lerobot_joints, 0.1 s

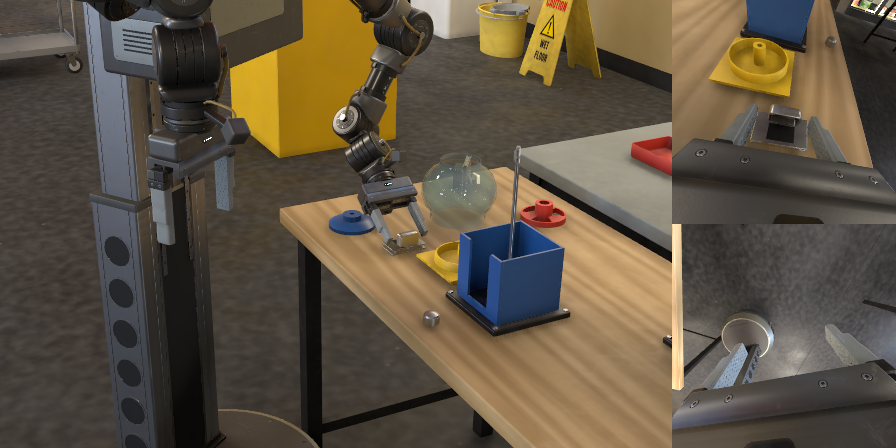R joints -30 118 17 121 -64 12 136, 384 -488 387, 0 0 -100, 0 -100 0, 110. L joints 23 52 -123 95 59 -8 -132, 298 287 35, 69 -48 -54, -57 -82 0, 70. Torso joints 873. Camera 1130 -1421 909, -46 79 -41, 86 50 0
{"right_j1.pos": -30.1, "right_j2.pos": 118.2, "right_j3.pos": 17.0, "right_j4.pos": 121.4, "right_j5.pos": -63.7, "right_j6.pos": 12.4, "right_j7.pos": 135.9, "right_grip.pos": 100, "left_j1.pos": 23.4, "left_j2.pos": 52.4, "left_j3.pos": -123.0, "left_j4.pos": 95.4, "left_j5.pos": 58.6, "left_j6.pos": -8.1, "left_j7.pos": -132.2, "left_grip.pos": 64, "t1.pos": 873.1}

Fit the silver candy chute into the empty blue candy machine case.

{"right_j1.pos": -30.1, "right_j2.pos": 118.2, "right_j3.pos": 17.0, "right_j4.pos": 121.4, "right_j5.pos": -63.7, "right_j6.pos": 12.4, "right_j7.pos": 135.9, "right_grip.pos": 100, "left_j1.pos": 23.4, "left_j2.pos": 51.4, "left_j3.pos": -122.5, "left_j4.pos": 94.1, "left_j5.pos": 57.9, "left_j6.pos": -8.4, "left_j7.pos": -131.5, "left_grip.pos": 64, "t1.pos": 873.1}
